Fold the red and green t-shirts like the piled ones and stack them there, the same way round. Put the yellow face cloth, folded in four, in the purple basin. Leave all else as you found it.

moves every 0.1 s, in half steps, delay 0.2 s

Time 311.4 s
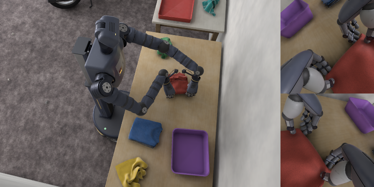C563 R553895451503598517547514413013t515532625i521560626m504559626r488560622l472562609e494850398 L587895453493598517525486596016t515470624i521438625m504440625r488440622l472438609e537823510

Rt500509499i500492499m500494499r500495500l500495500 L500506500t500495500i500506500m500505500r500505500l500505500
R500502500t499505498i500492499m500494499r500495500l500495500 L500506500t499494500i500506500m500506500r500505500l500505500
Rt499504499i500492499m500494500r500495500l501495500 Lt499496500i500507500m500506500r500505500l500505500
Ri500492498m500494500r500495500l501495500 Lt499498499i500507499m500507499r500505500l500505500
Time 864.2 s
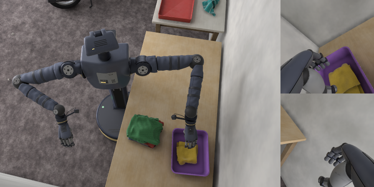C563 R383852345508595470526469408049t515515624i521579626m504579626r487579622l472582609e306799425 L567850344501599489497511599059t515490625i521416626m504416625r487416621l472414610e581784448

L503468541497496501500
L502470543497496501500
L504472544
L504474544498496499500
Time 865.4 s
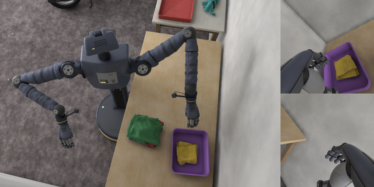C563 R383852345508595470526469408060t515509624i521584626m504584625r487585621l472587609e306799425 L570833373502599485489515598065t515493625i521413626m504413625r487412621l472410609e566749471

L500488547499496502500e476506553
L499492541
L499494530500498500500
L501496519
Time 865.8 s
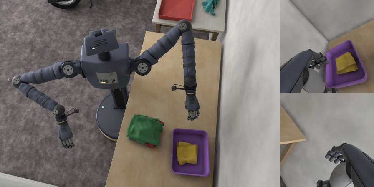C563 R383852345508595470526469408060t515509624i521584626m504584625r487585621l472587609e306799425 L570830383503599483486517598065t515493625i521413626m504413625r487412621l472410609e560747483

L501498510
hold
hold
hold
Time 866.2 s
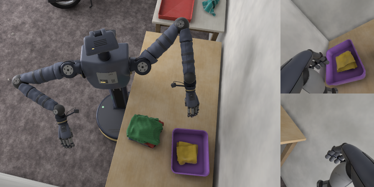C563 R383852345508595470526469408060t515509624i521584626m504584625r487585621l472587609e306799425 L570829387503599483485517597065t515493625i521413626m504413625r487412621l472410609e557749488

hold
hold
hold
hold
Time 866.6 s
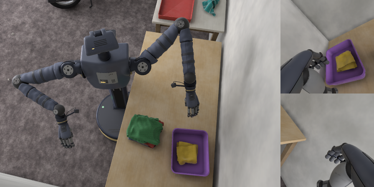C563 R383852345508595470526469408060t515509624i521584626m504584625r487585621l472587609e306799425 L570829387503599483485517597065t515493625i521413626m504413625r487412621l472410609e557749488

hold
hold
hold
hold
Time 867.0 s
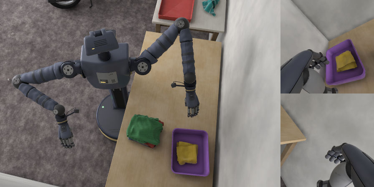C563 R383852345508595470526469408060t515509624i521584626m504584625r487585621l472587609e306799425 L570829387503599483485517597065t515493625i521413626m504413625r487412621l472410609e557749488

done
